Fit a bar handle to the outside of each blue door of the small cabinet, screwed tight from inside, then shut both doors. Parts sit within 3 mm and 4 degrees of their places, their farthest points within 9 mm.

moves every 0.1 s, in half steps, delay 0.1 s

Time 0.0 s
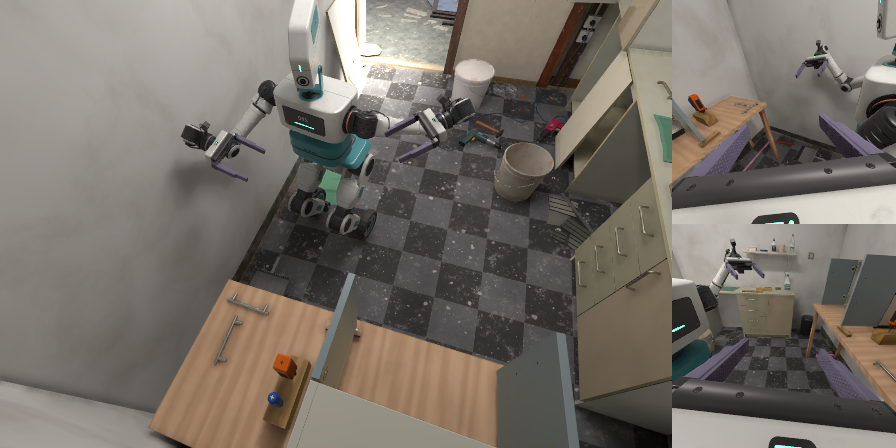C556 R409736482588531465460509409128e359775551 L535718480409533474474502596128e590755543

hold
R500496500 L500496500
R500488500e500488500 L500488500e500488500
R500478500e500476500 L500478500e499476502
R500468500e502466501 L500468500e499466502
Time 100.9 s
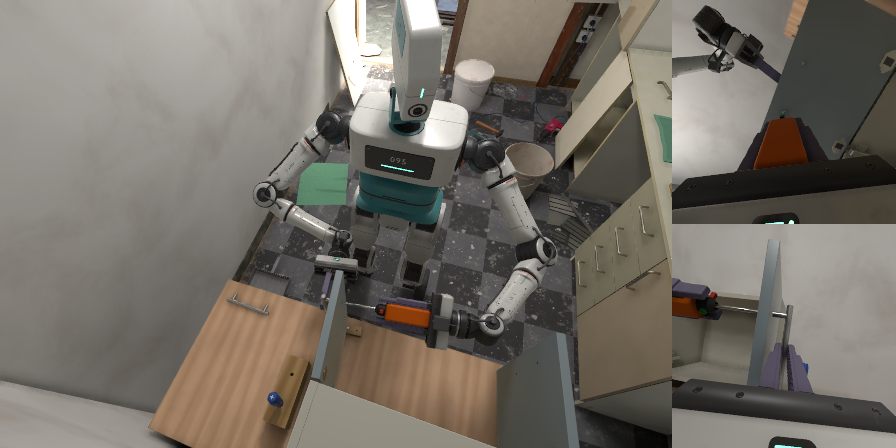C556 R477729338482473405402500518011e427728439 L511714331402499521481551416042e627723372

hold
L467500523496508499500
hold
hold
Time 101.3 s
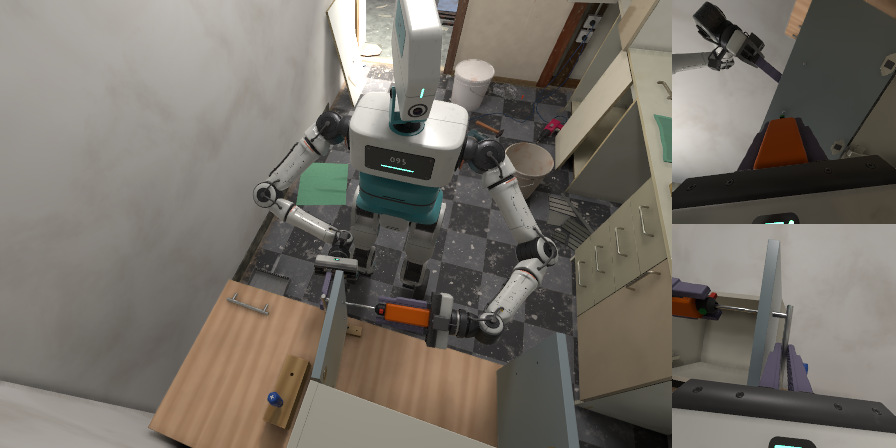C556 R477729338482473405402500518011e426728440 L511714331402499521482552417042e627723372

hold
R533504500503488500509 L479500517494504501500
R520504500503492500500 L490500510
R508502499502496501500 L498498503494502498500
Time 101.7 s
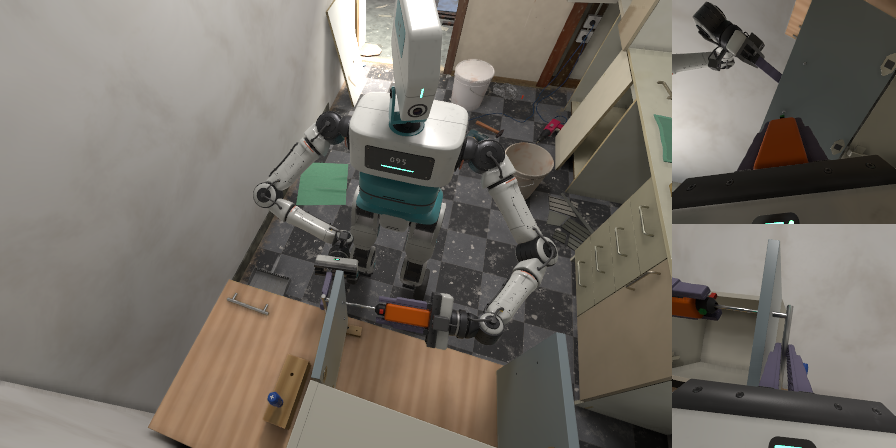C556 R477729338482473405402500518011e427728440 L511714331402499521482552417042e627723372

R496502499502498501500 L510498497
R496502499500500500500 L525500494
L537502491498500499500
L543508487491500488500
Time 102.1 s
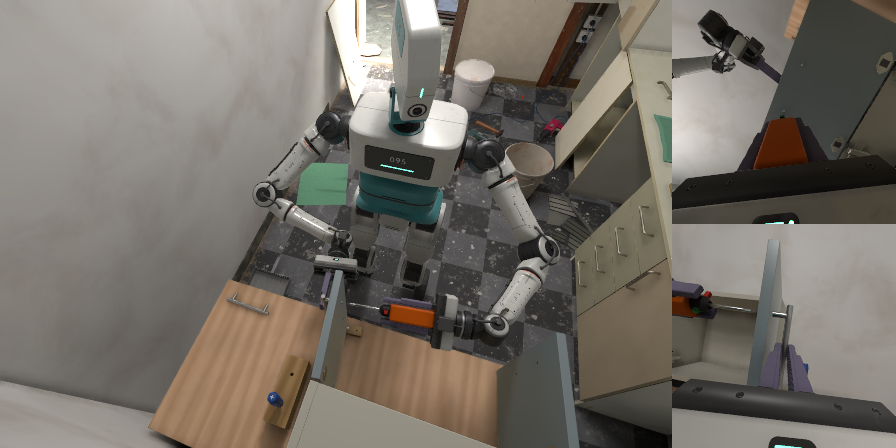C556 R476729338483473405402500518012e426728440 L515714330402500522481550416042e628722372

L538518486484502472500
L517530481482502461500
L499540474483502454500
L496542472483502449500
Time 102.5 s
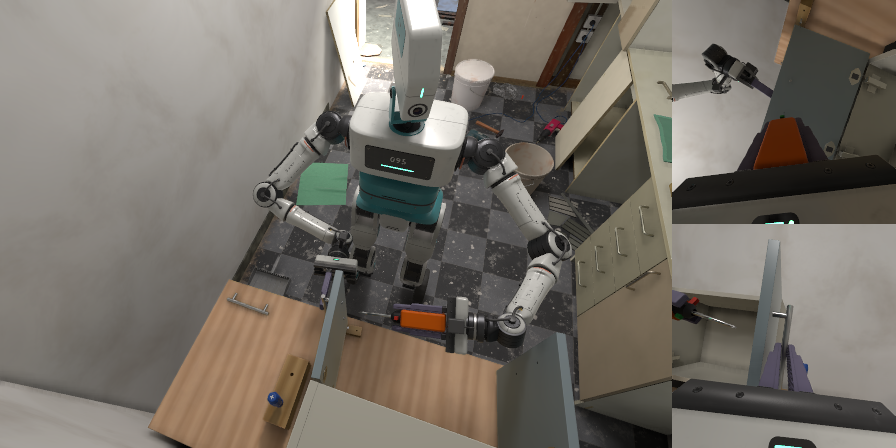C556 R477729338483473405402500518012e426728440 L520720326407529522492542410042e630712369

L506538469485500448500
R501502498 L521534473486500449500
R507502498503498500500 L535528477486500449500
R524502495503496500500 L549526479485498451500
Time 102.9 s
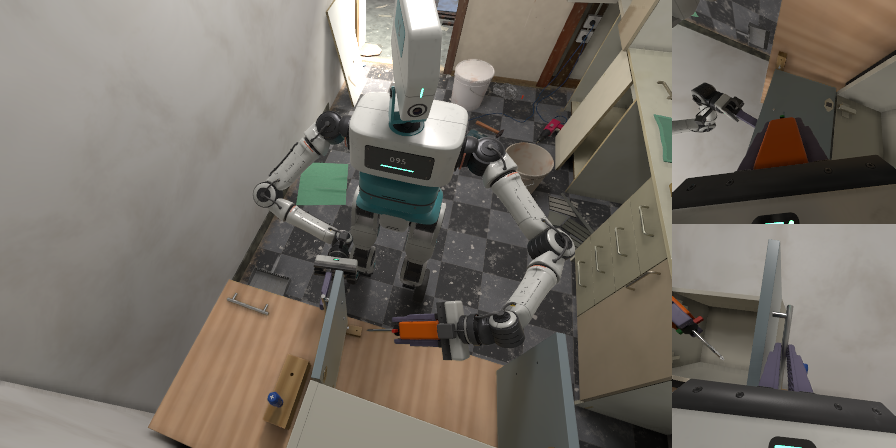C556 R477729338483473405402500518012e426728440 L524728320425564517507532406042e624700363

R542502492500492500500 L559524479485498451500
R561502486500490500500 L568526477485498451500
R569502482502488501500e528504466 L574528473485498451500
R559502482502490501500 L574530473485498453500
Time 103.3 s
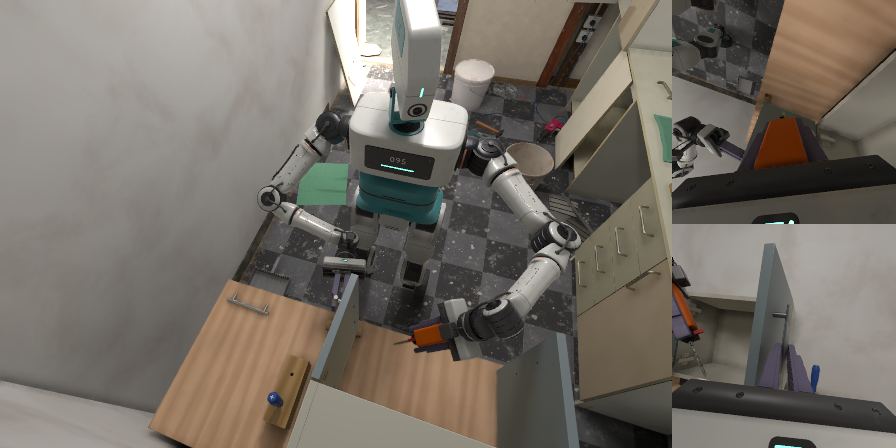C556 R489729336489473404401500512012e432731435 L539734315454589507518516403042e622690362

R544500486502490501500 L569528472486498456500
R539500485502492501500 L558524477488498463500
R543500480502492501500 L546520480492498471500
R549500475502490501500 L532514484495498481500
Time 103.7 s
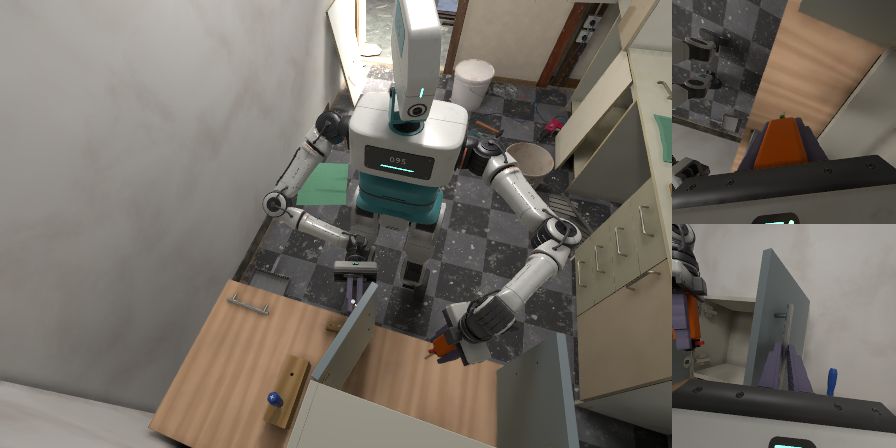C556 R497729333494473404400500506012e435731431 L551739310479598498522503402042e620687361

R549500472500490500500 L520508490496500489500
R538500476501492498500 L512504494496500492500
R529500479502492501500 L507502498
R538500466502490501500e521488473 L503498500
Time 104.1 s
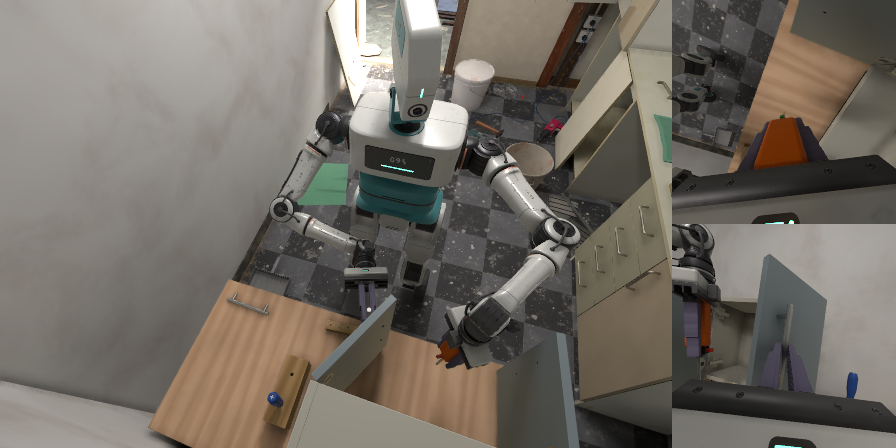C556 R506729327500473404400500500012e441732426 L555742308487599495522498403042e619686361

R547500455500488500500e531488466
R537500465502492501500
R519502479502496501500
R523502470502492501500 L499498502
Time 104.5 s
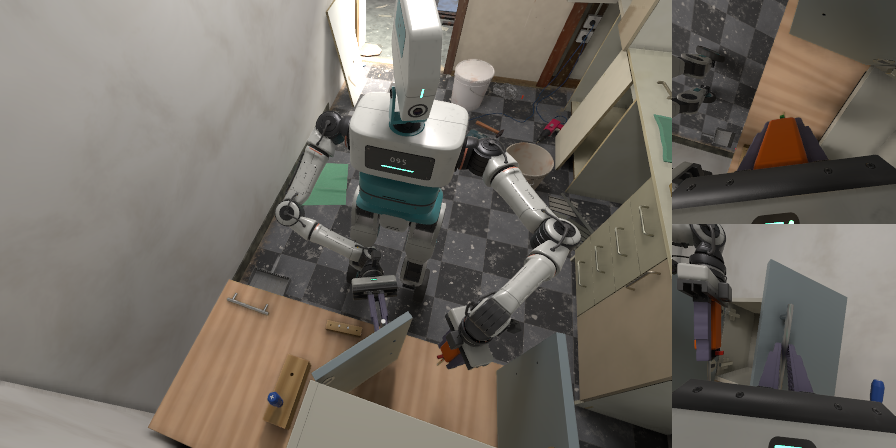C556 R515729319506473404400500493012e447730420 L556742307487599495522498403042e619686361

R536502450502488501500
R531502453502490501500
R518500466500494500500
R517500465502494501500
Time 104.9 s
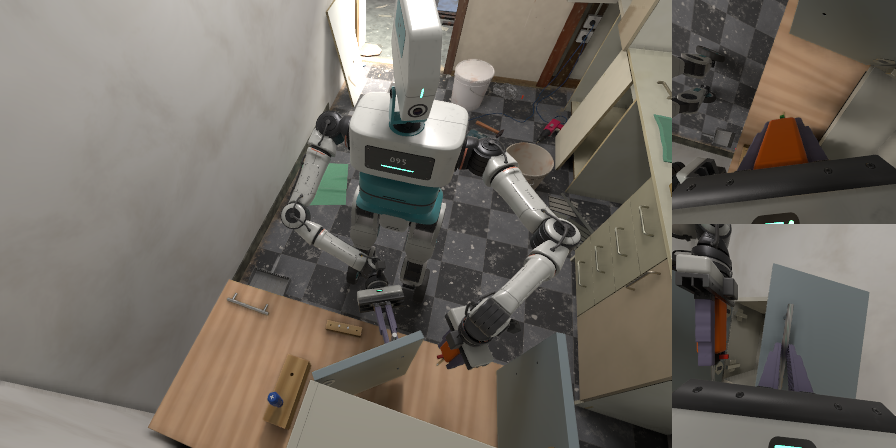C556 R521730310513473405401500486012e453729416 L556742307487599495522498403042e619686361

R520500455502492501500
R519502449500490500500
R513502450500492500500
R511502446502492501500
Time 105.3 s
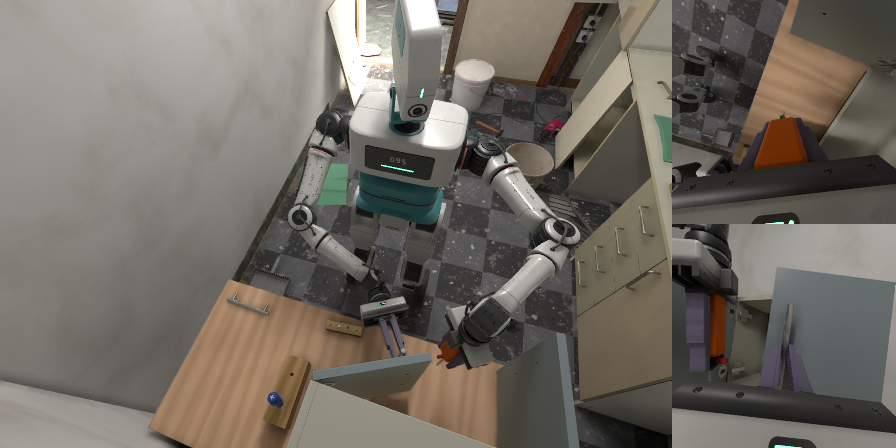C556 R525730300519473406402500480012e457727413 L556742307487599495522498403042e619686361

R509502442502490501500
R504502458
R500502480502498501500
hold
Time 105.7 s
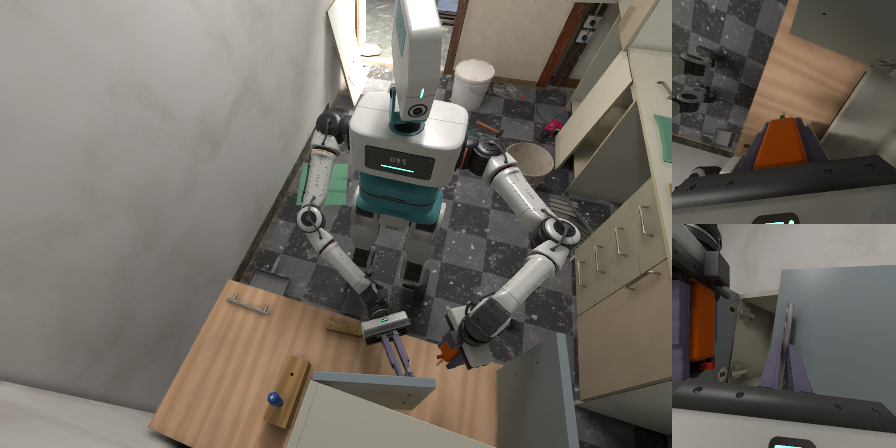C556 R527730290524473407403500475012e465724408 L556742307487599495522498403042e619686361

R498502499
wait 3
R497502500502500501510
R497502500502500501509
hold
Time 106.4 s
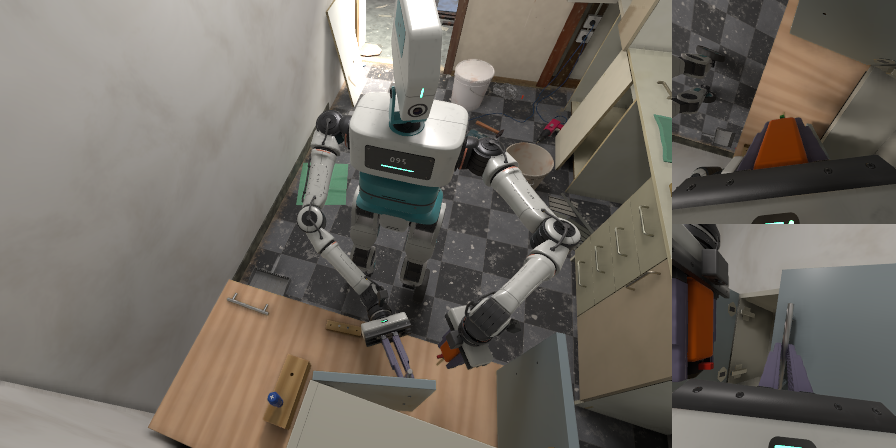C556 R527730290525474407403500474012e465724408 L556742308487599495522498403042e619686361

hold
hold
hold
hold
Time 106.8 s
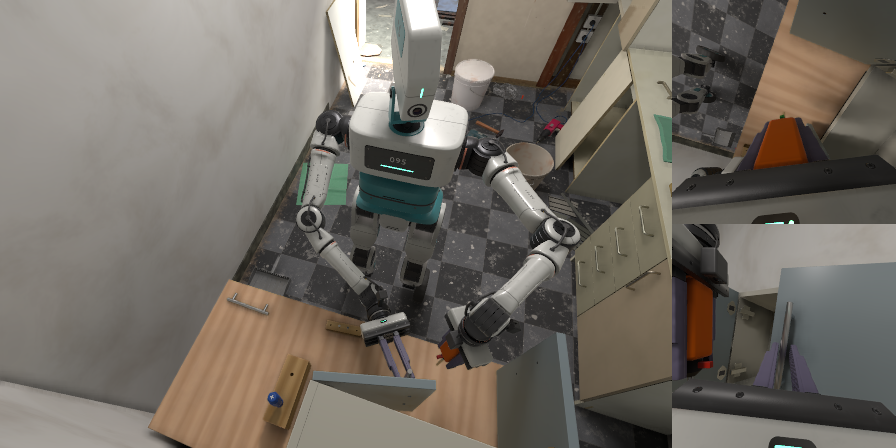C556 R527730290525474407403500475021e465724408 L556742307487599495522498403042e619686361

hold
R500500507 L500496503500502497500
R497502518e485498503 L501492508496506495500
R491508531 L502490514495512494500
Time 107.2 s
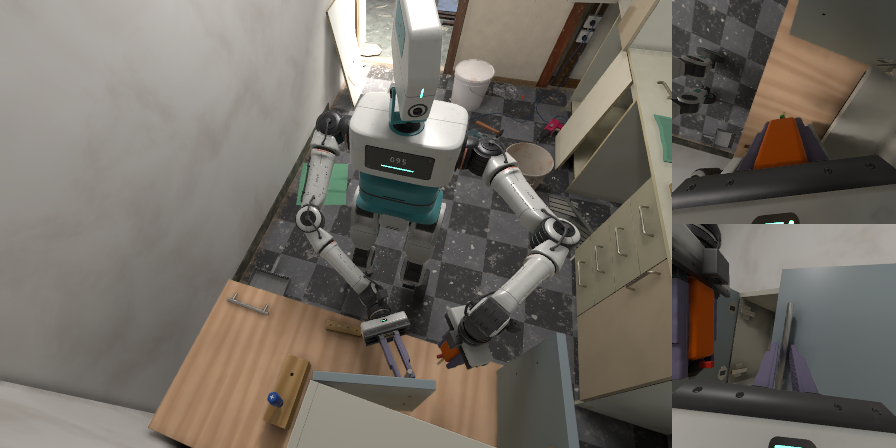C556 R526730291525474407403500475021e464724408 L556742308489599495521497402042e619686361

R487512546 L501490521493518490500
R480516555500498503500 L501488528490524487500
R469516557504492508500 L498486532488528486500
R470514545505490509500 L498488532490528487500
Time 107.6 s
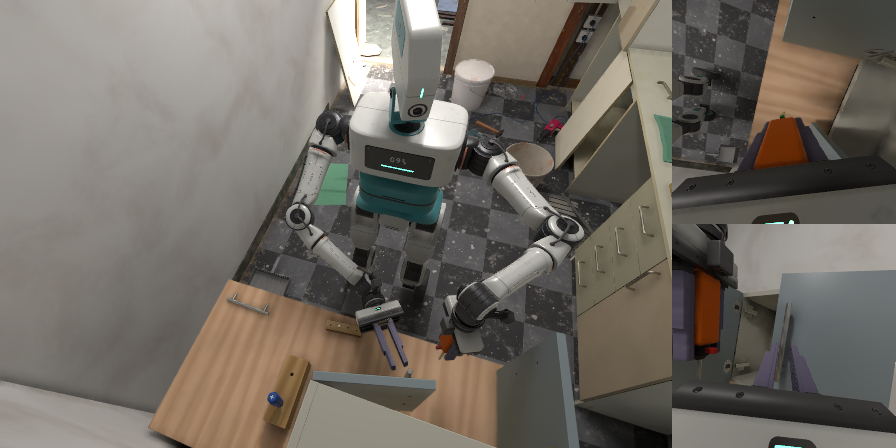C556 R522734303528477407404497472021e451725414 L556739314496599488502488401042e621683362

R483508522502494507500 L501492528491526488500
R481504511504492508500 L503492522493522490500
R464508518509484517500 L502494517496516492500
R440512529518478526500e414434533 L499494512498510493500
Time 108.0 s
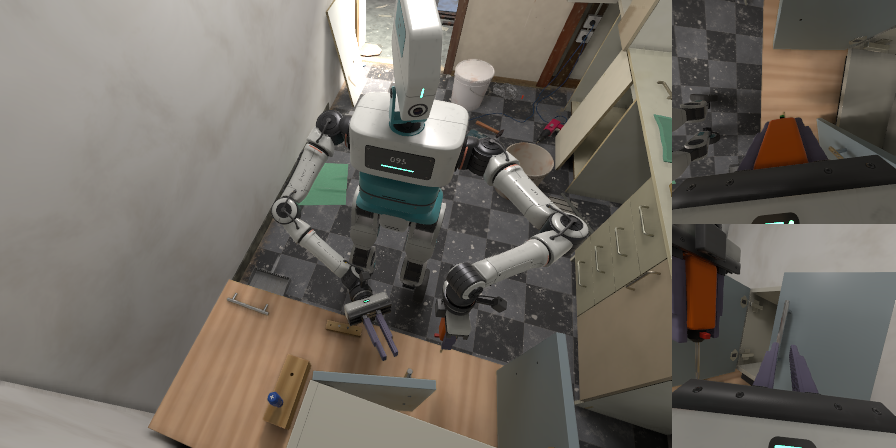C556 R517735307534482408406493466021e445723417 L556738318501598483486483402042e622682362

R432514536521476531500e411420543 L500496507496506495500
R427512540526476535500e420420552 L501496506497506498500
R422514546529478538500e429420556 L502498504498504499500
R415512551531480539500 L499498504
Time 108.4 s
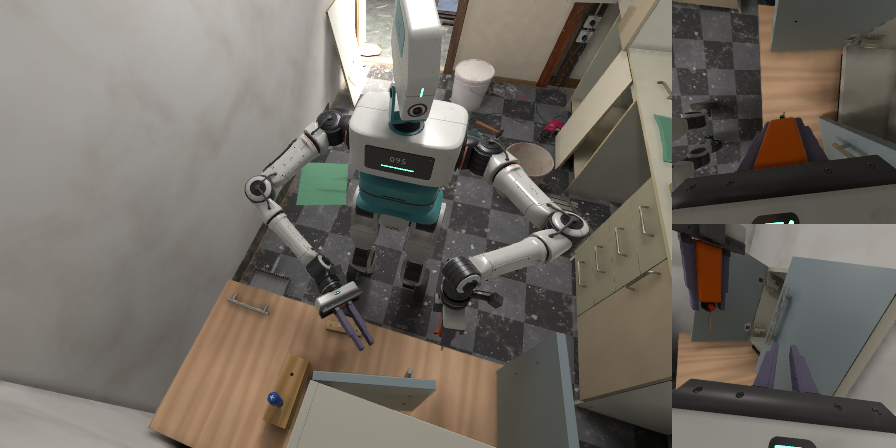C556 R499739316552512416419476446021e423703430 L556738320504598480480481404042e622682363

R409512553535482540500
R402508556537486541500
R404508560540488540500
R404504562541490539500
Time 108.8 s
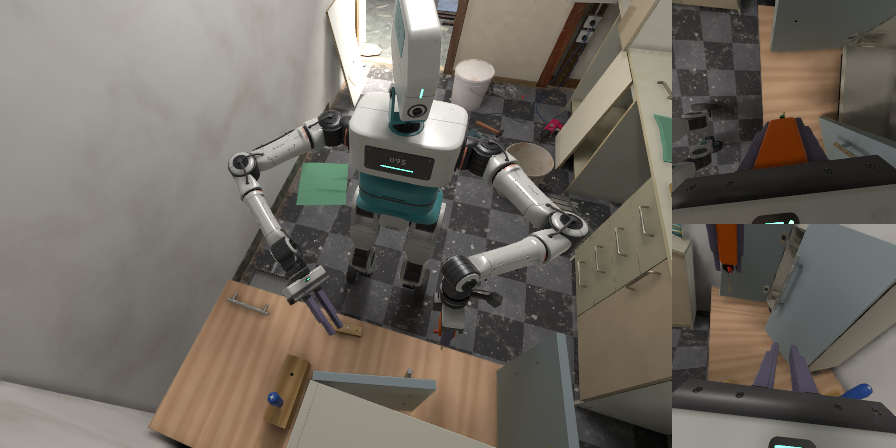C556 R478741329551550430434471431021e413693443 L556737320504598480480481404042e622682363

R400504564542494537500
R397500565543498536500 L500498500
R397496562544502534500
R401494560543506533500
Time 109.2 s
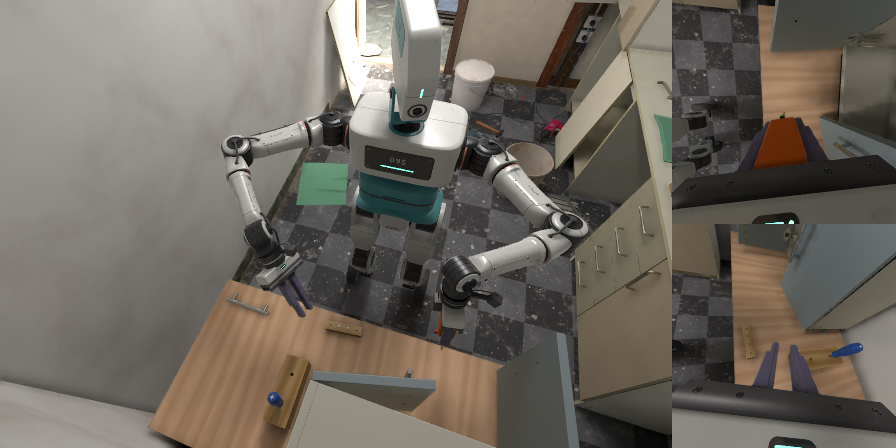C556 R456741343535581452442478421021e412682448 L556738320504598480480481404042e622682363

R406492557542508530500
R416490547539508525500
R433490534531508522500
R453492525522508517500
